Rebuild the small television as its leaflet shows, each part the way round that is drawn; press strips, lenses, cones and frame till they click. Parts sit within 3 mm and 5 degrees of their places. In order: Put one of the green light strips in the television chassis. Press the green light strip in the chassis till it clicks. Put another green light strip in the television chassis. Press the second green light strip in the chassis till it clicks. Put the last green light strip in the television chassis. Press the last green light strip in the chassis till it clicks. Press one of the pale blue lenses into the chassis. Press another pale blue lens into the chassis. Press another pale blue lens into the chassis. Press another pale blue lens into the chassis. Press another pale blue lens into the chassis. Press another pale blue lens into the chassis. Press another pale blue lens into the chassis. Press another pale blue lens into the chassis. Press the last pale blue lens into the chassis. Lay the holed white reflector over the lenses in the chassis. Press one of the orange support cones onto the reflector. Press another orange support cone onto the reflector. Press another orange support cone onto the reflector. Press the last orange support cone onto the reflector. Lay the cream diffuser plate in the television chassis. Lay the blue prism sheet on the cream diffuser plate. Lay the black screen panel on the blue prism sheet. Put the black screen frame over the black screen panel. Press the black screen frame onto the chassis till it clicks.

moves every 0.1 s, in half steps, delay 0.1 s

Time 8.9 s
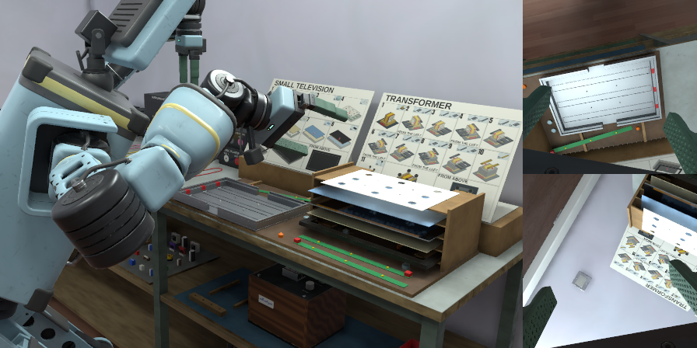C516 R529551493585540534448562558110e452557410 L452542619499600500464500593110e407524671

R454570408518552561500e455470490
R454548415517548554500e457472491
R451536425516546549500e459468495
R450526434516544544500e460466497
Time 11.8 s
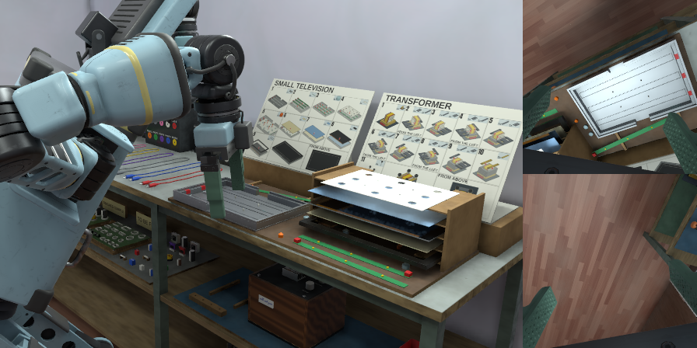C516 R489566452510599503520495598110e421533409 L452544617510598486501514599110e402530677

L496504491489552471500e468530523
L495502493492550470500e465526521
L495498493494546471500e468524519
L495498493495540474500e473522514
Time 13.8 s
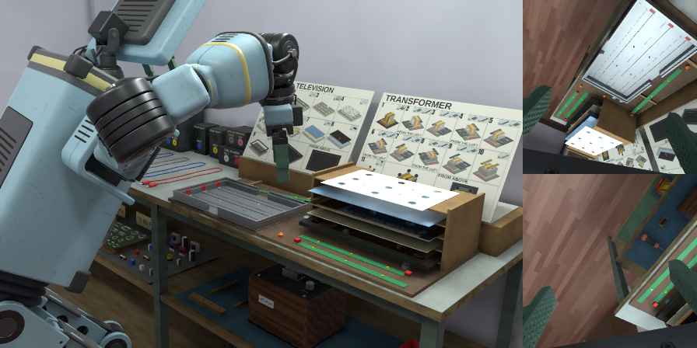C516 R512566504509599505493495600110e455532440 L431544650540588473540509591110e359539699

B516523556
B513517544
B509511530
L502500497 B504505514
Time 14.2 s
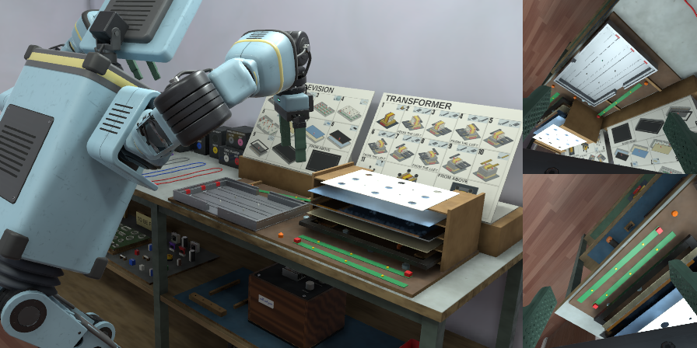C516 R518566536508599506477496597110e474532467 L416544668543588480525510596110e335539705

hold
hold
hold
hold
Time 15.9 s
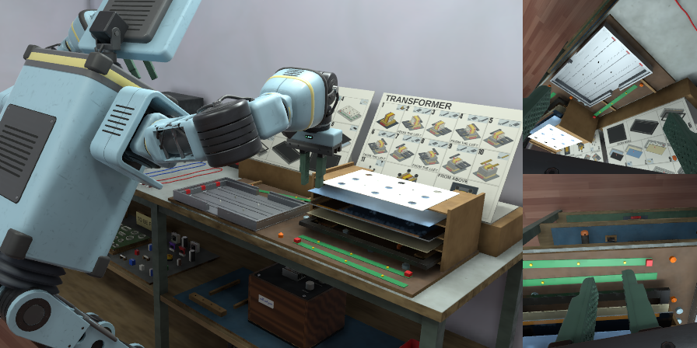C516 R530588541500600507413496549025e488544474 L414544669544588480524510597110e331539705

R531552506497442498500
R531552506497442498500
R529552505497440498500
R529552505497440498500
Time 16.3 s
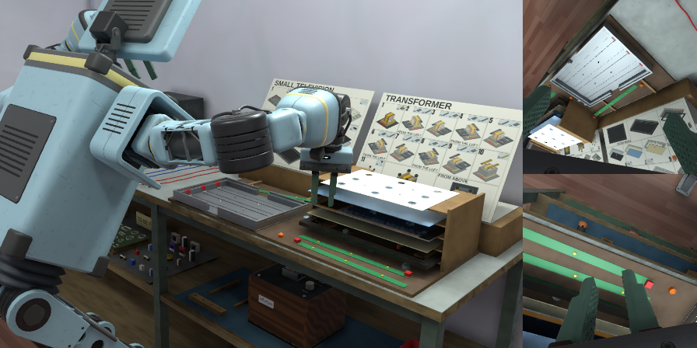C516 R538600543497600503400497501025e496549478 L414544669544588480524510597110e331539705

R529552505497442498500
R531554506498442499500
R531552506499442497500
R529550505498442496500
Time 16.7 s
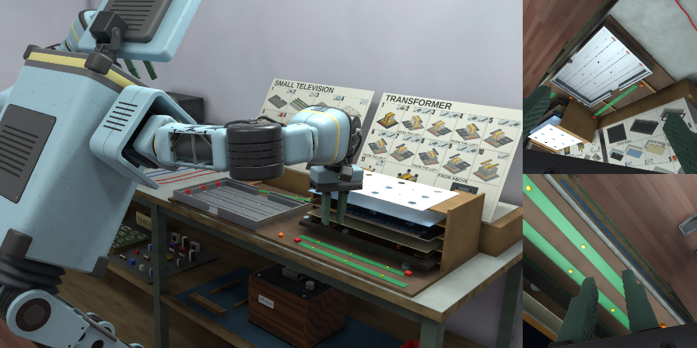C516 R544612544497600501409497458025e501554482 L414544669544588480524510597110e331539705

R525542505498450496500
R520534505499460497500
R512520503499478497500
hold
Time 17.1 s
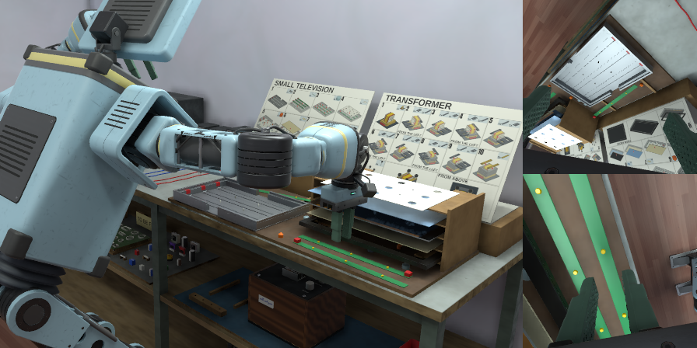C516 R549620545498600500427498432025e503557484 L414544669544588480524510597110e331539705

hold
hold
hold
R500516500
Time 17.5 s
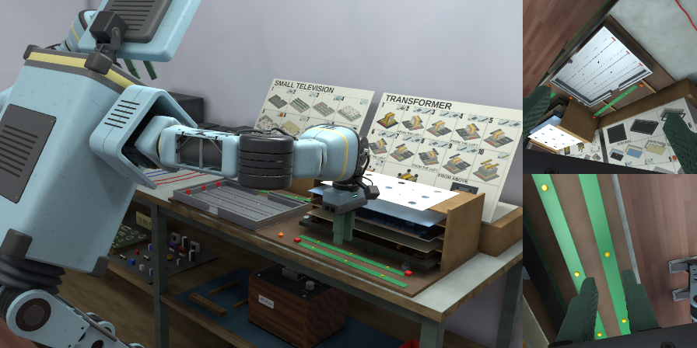C516 R549621545499600499429499430025e504557484 L414544669544588480524510597110e331539705

R499532502
R499538502502500501500
R500534500
R500528500
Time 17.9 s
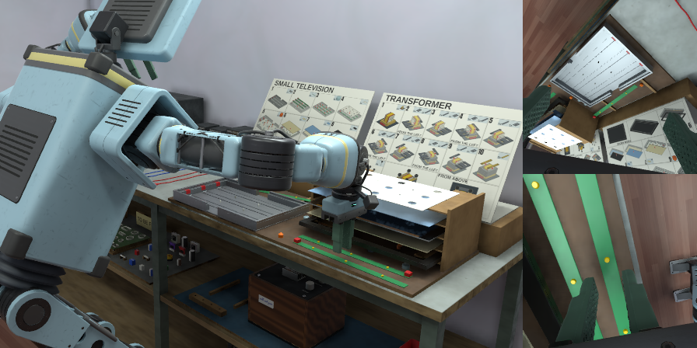C516 R549627545499600500429499430025e504558485 L414544669544588480524510597110e331539705

R499522502
R500520500
R500518500
R500510500
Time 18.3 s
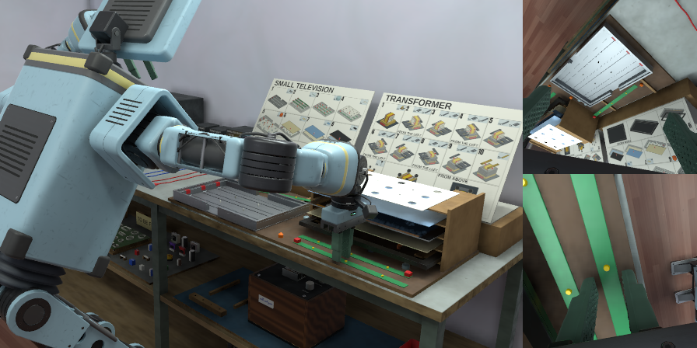C516 R549632546499600500429499430025e505559485 L414544669544588480524510597110e331539705

hold
R500502500500500500483
hold
hold
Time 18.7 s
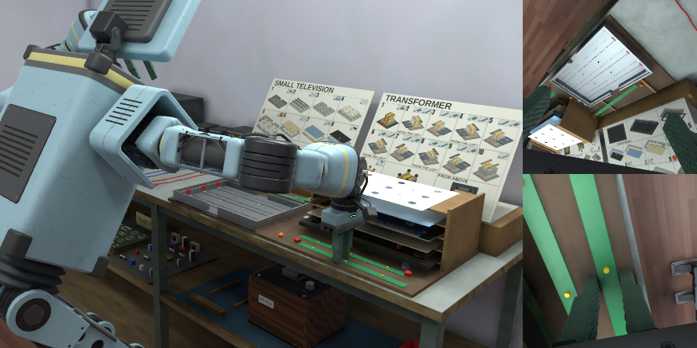C516 R549633546499600500429499430018e505560486 L414544669544588480524510597110e331539705

hold
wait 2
R499482502
R495464504
R483460518
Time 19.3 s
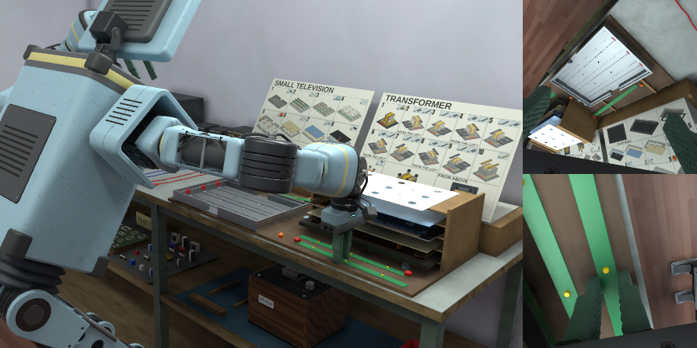C516 R549632546499600500429499430017e505559485 L414544669544588480524510597110e331539705

R465466535
R444474560
R426480579
R416484588499498502500
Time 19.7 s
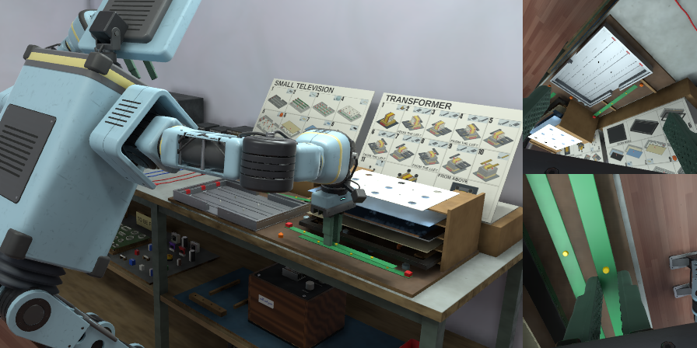C516 R542624553499600500429499430017e505560486 L414544669544588480524510597110e331539705

R415486590
R416484588e538550562
R416484588e540548574
R415484590e541550589
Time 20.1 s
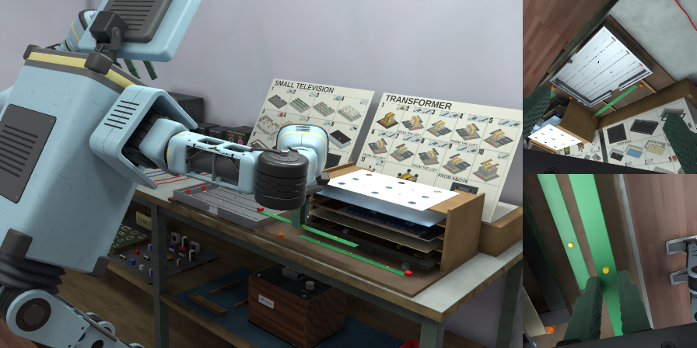C516 R521620574499600499429499429017e515572501 L414544669544588481524509597110e331539705

R413486590
R415488590500498500500e533542614
R417494591e530514619
R417500591e523494623
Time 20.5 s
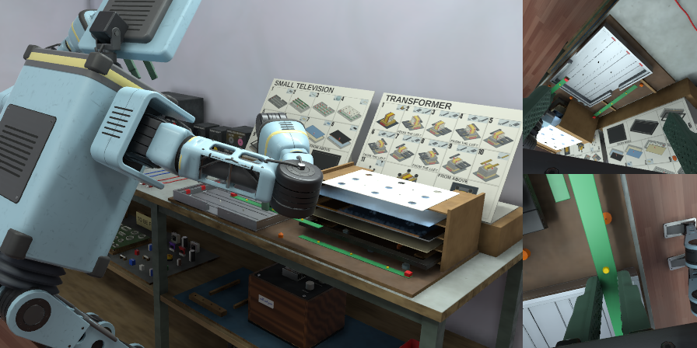C516 R505617591500600499430499429017e521580518 L414544669544588480524510597110e331539705

R419508592e515494622
R421518593e503492622
R426526591502498501500e493494619
R433524583502498501500
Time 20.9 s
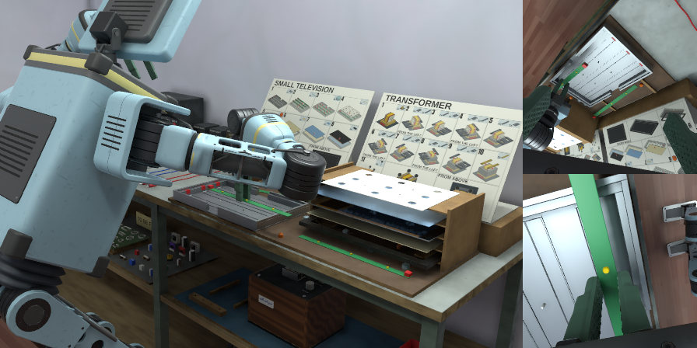C516 R485620614500600498430499428017e523579552 L414544669544588481524509597110e331539705

R443522571
R458516552
R472512532
R486506515
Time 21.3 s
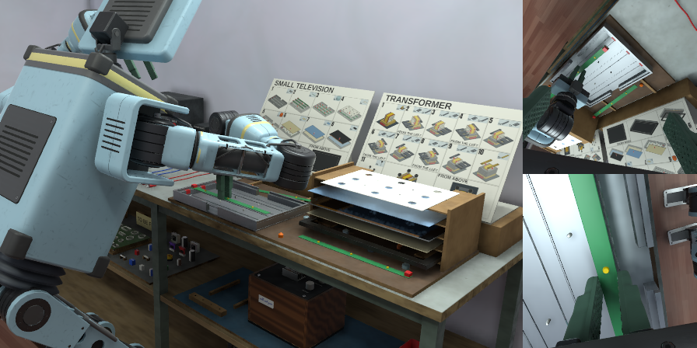C516 R475624626500600499431499428017e520581565 L414544669544588480524510597110e331540705

hold
hold
hold
R500500500
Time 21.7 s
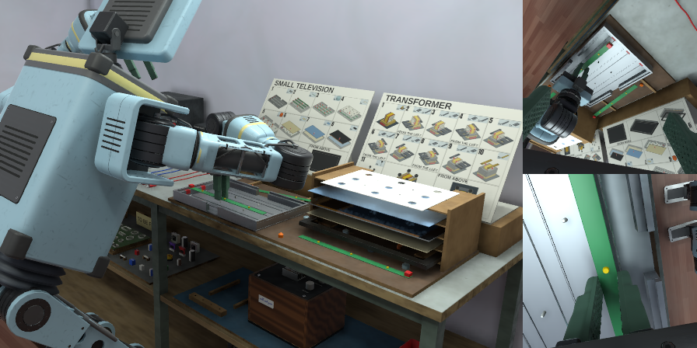C516 R473625628499600499431499428017e519582567 L414544669544588480524510597110e331540705

R500502500
R497512501
R495522501501500498500
R497526501
R498524499
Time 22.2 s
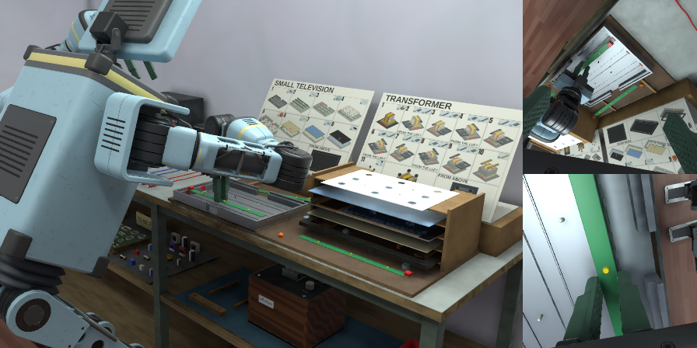C516 R473627629500600499431499428017e518584568 L414544669544588480524510597110e331540705

R500518500
R500512500
hold
R500502500500500500510
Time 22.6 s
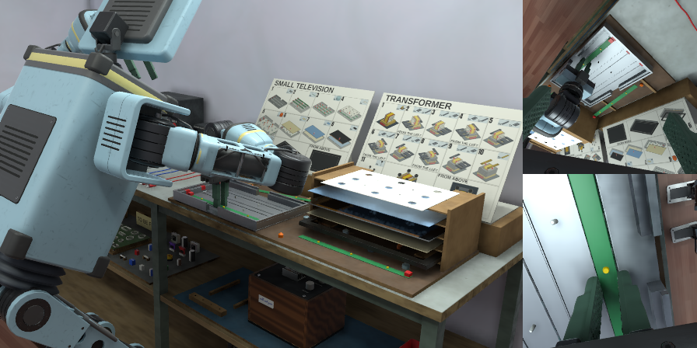C516 R472631628500600499431500428017e518586567 L414544669544588480524510597110e331540705

R500502500500500500507
hold
hold
hold
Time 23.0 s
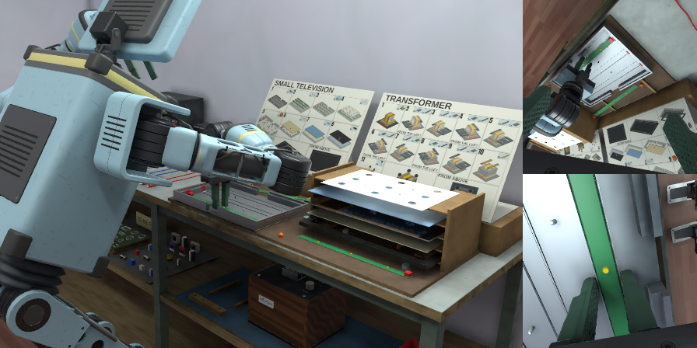C516 R472632628500600499431500428024e518586567 L414544669544588480524510597110e331540705

hold
R500490500
R500482500500500500476
hold
hold
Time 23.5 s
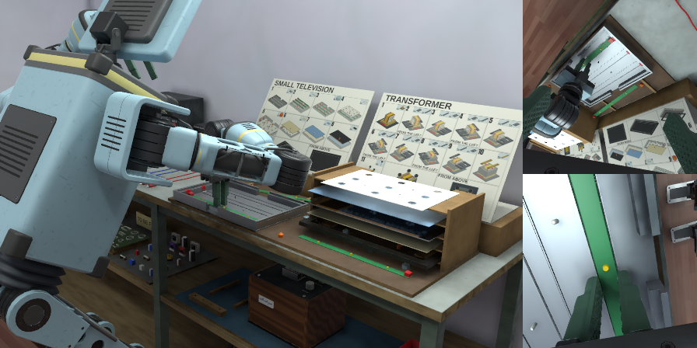C516 R473630628500600499431500428010e518585567 L414544669544588480524510597110e331540705

R500500500
hold
R500508500
R500516500
R500518500
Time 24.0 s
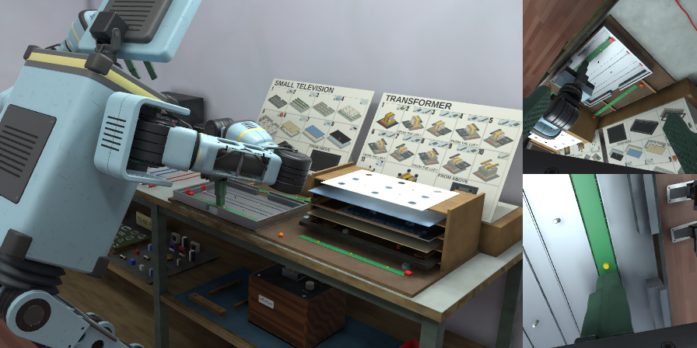C516 R472630628500600500431500428000e518585567 L414544669544588480524510597110e331540705

R500516500
R500522500
R500526500
R500526500
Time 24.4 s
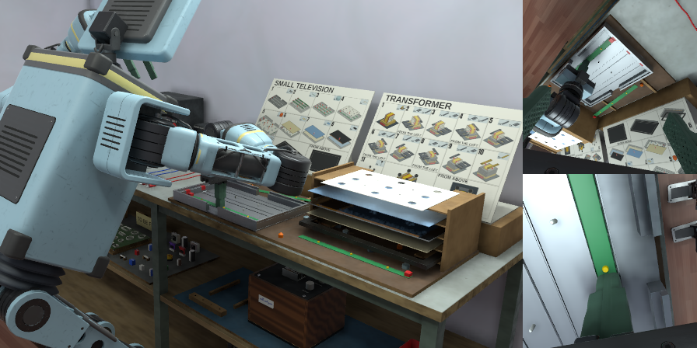C516 R472631628500600500431500428000e518586567 L414544669544588481524509597110e331540705

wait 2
R500502500
R502480501
R509458505500514500500
R518452508502530501525
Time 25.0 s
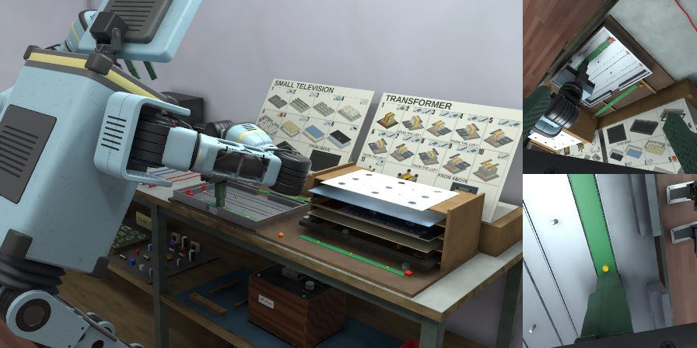C516 R473630629500600499431499428000e518585567 L414544669543588480524510597110e331540705

R527470513502544501500e506478497
R534488517500556500500e505488496
R537494519500560500500
R537496517502560501500
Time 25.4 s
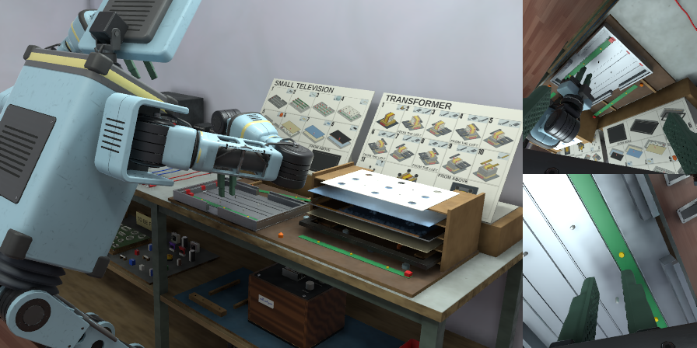C516 R478623631500600500412500453025e519581567 L414544669544588480524509597110e331540705

R537496517502560501500
R537498517502560501500
R537498519501560498500
R537496519501560498500
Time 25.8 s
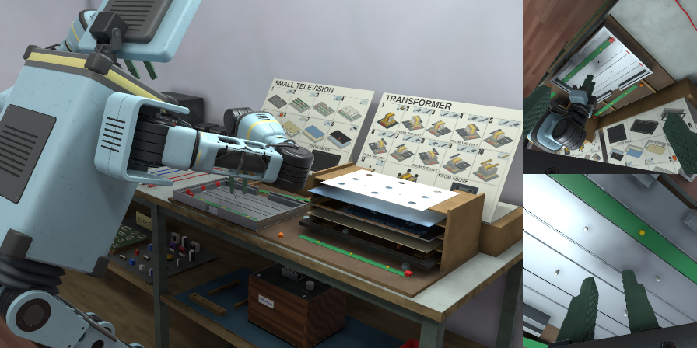C516 R486622635499600501400499497025e519582566 L414544669544588480524510597110e331540705

R536496518503560499500
R537496517502560501500e500492504
R538496518500560500500
R538496518501560498500
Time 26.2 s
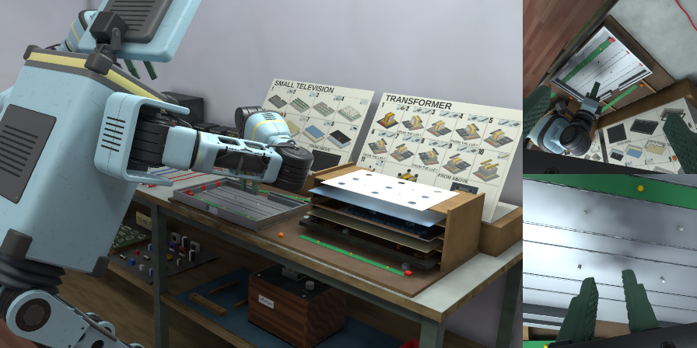C516 R494622639500600501409500541025e519582567 L414544669544588480524510597110e331539705

R537498517501562498500
R537498517501562498500
R536496518503560499500
R536496518503560499500
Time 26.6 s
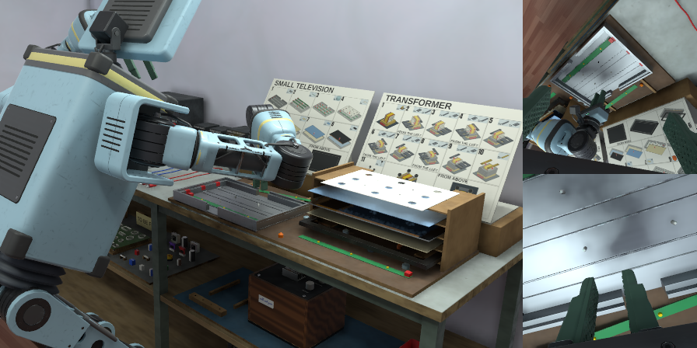C516 R502621643502600501437501578025e518581569 L414544669544588480524510597110e331539705

R538496518501560498500
R538496518501560498500e496492514
R537496517501560498500e496490514
R537498517500560500500
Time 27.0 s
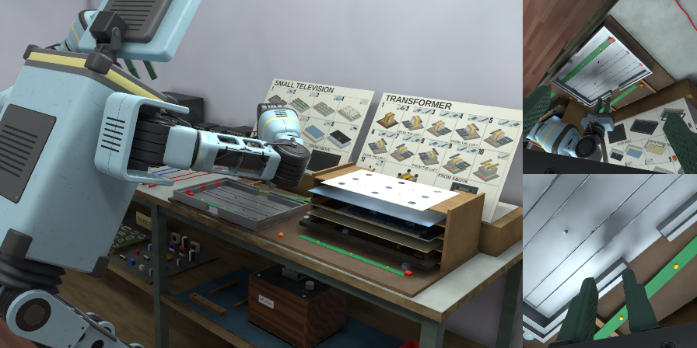C516 R511620648503600500483500599025e517580573 L414544669544588480524510597110e331539705

R537496517500560500500
R537496517499560497500
R537496517499560497500
R536496518501558498500
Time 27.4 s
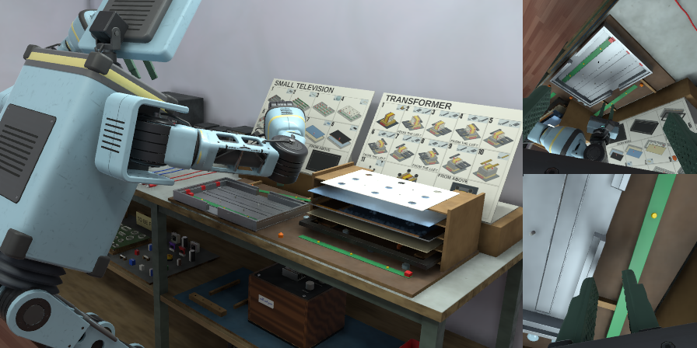C516 R519619651504600498529501596025e515580578 L414544669544588480524510597110e331539705

R531496514501552498500
R523498511501540498500
R515500506501522498500
hold
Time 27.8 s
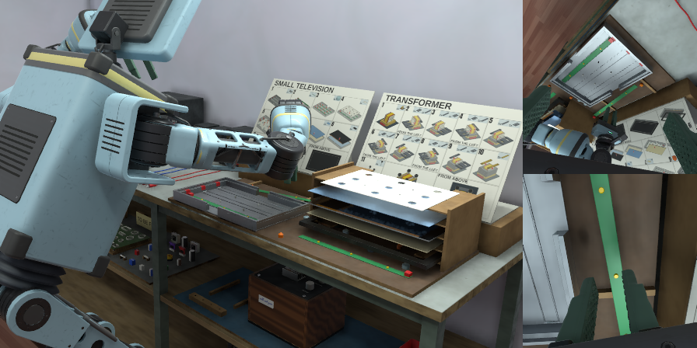C516 R525619654504600497558501581025e514579581 L414544669544588480524510597110e331539705

R500500500
hold
R500502500
R501518498e502502497
R501534498e502508497
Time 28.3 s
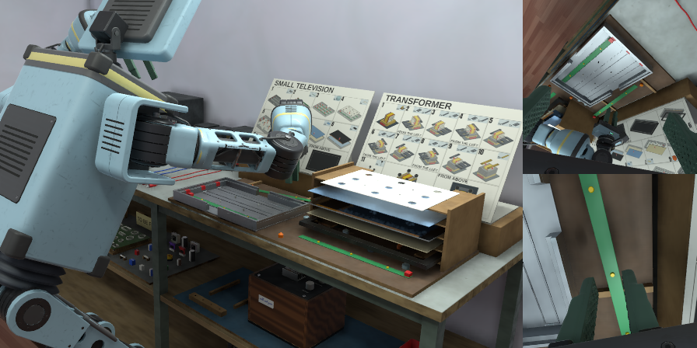C516 R525619654504600497561500580025e514579581 L414544669544588480524510597110e331539705

R503538499
R503536499
R503528499
R501524498
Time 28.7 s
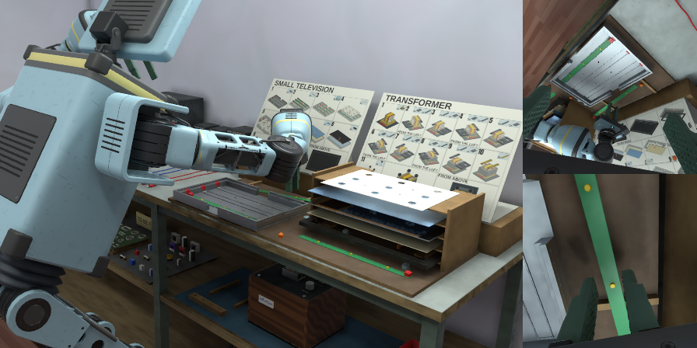C516 R526627654504600497560500580025e513582580 L414544669544588480524510597110e331539705

R500522500
R500518500
R500510500
hold
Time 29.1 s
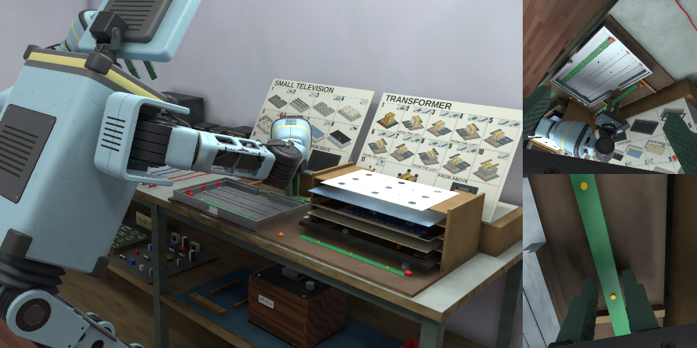C516 R526631654504600497560500580025e513584580 L414544669544588480524510597110e331539705

hold
R500500500500500500484
hold
hold
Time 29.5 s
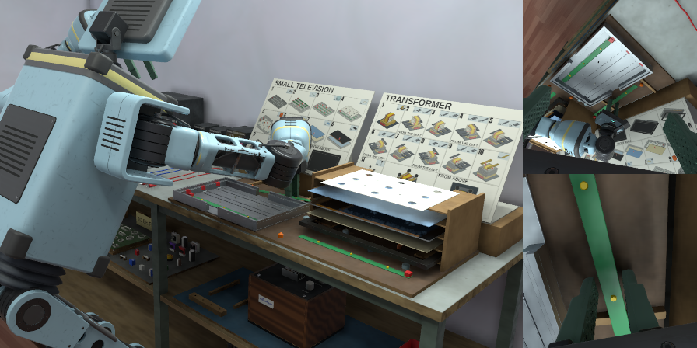C516 R526631654504600497560500580018e513584580 L414544669544588480524510597110e331539705

hold
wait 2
R498480499
R493462496500496500500
R479456485500484500500
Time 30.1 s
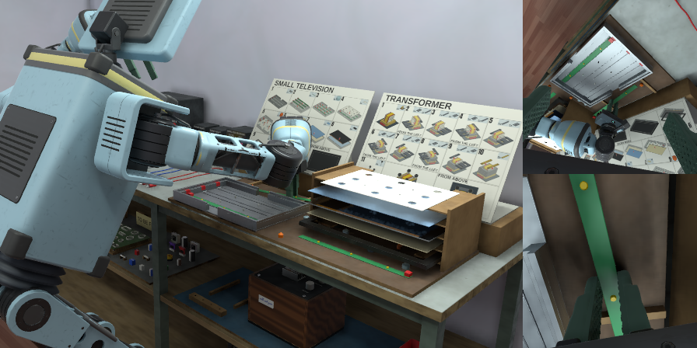C516 R526630654504600497560500580017e513583580 L414544669544588480524510597110e331539705

R463460472499468502500
R446468457499454502500e524484454
R436474447499444502500e530476445
R433478445499442502500e528468444
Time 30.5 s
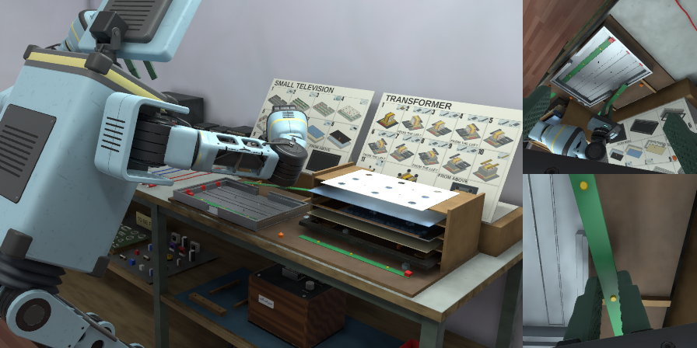C516 R518621648504600498541500591017e517581573 L414544669544588480524510597110e331539705

R433482447498442503500e521474452
R440484456498440503500
R451490465499440502500
R463496476499440502500
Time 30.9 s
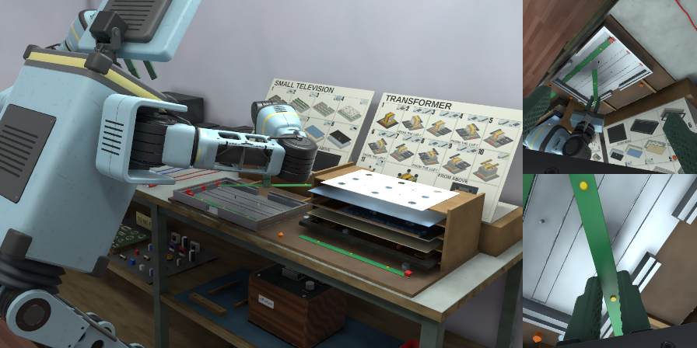C516 R505617637504600500498500600017e521576563 L414544669544588480524510597110e331539705

R471500486499440502500
R481504493499440502500
R487508499499440502500
R488510500499440502500e501496498
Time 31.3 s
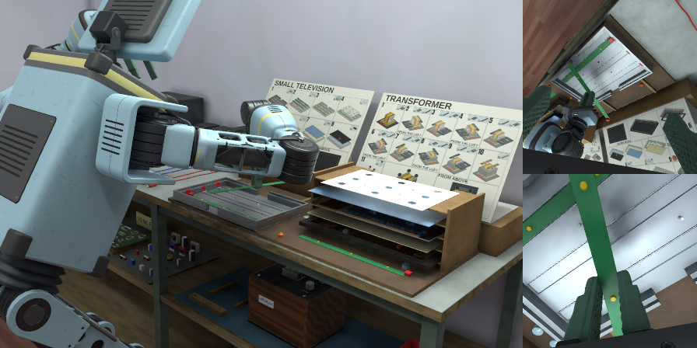C516 R498617633503600501454500589017e522576561 L414544669544588480524510597110e331539705

R487508502499440502500
R489506503500440500500
R489510503498440499500
R490510501498440499500
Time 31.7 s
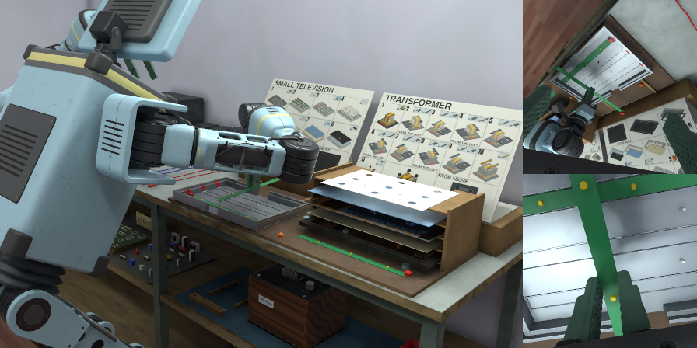C516 R496618633501600501420500560017e522576561 L414544669544588480524510597110e331539705

R490508501499438502500
R489508503499438502500
R489508503500440500500
R490508501498440499500e500494504
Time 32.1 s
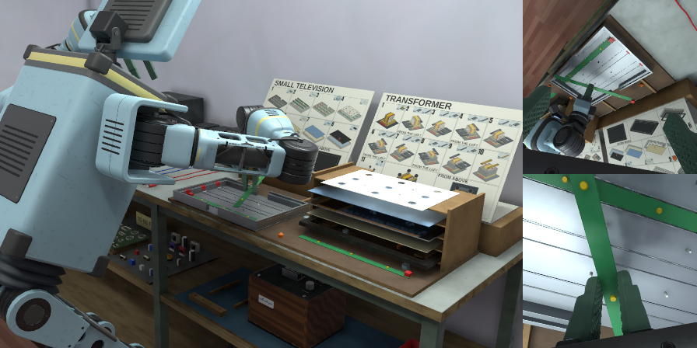C516 R493621634499600501402499518017e522577562 L414544669544588480524510597110e331539705

R490508501498440499500e500494504
R489508503500440500500e499498506
R490510501500440500500e499500506
R490508501498440499500
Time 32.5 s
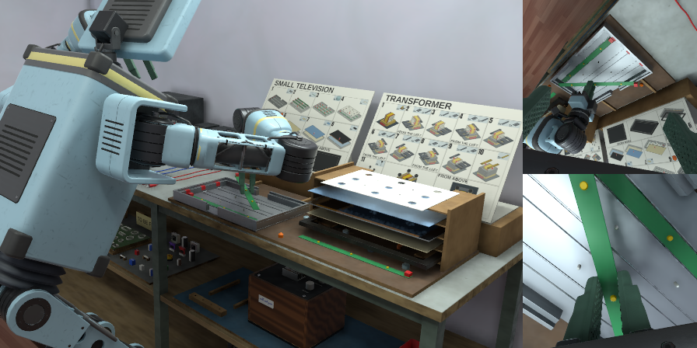C516 R491623634499600500405499467017e521576564 L414544669544588480524510597110e331540705

R490508501498442499500
R492508502500448500500
R493506500500460500500
R496502500500478500500
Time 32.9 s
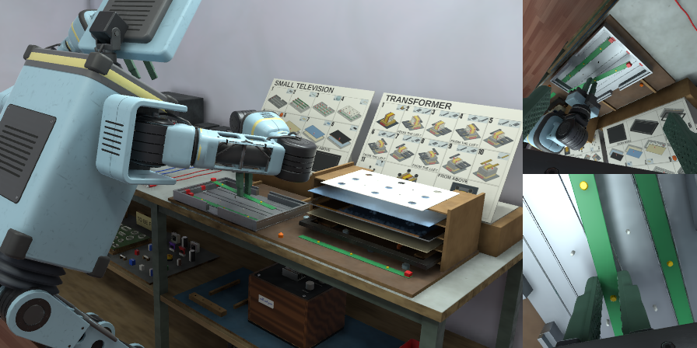C516 R489624635499600499424499435017e521577565 L414544669544588480524510597110e331539705

R498500499500492500500
R500500500
hold
R500502500
R500512500
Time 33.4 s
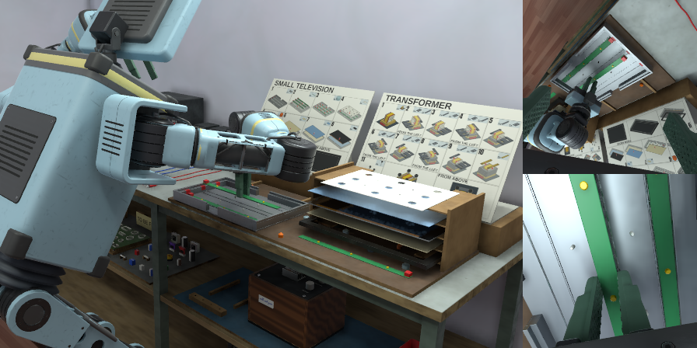C516 R489625634499600499431499428017e521577565 L414544669544588480524510597110e331539705

R500524500
R500528500
R500526500
R500518500
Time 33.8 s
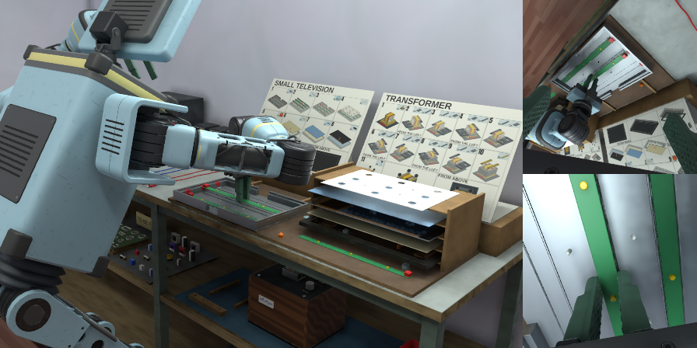C516 R489629634499600499431499428017e520580564 L414544669544588480524510597110e331539705

R500512500
hold
R500504500500498500510
R500504500500498500507
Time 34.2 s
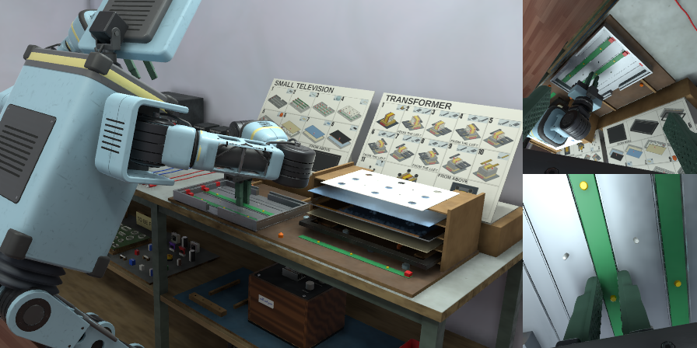C516 R488631634499600499431499428017e520580564 L414544669544588480524510597110e331539705

hold
hold
hold
hold
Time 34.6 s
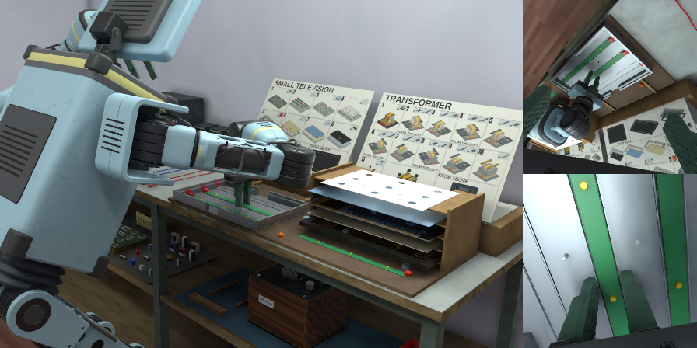C516 R488632634499600499431499427024e520580564 L414544669544588480524510597110e331540705

R500490500
R500484500500500500476
R500486500
hold
hold
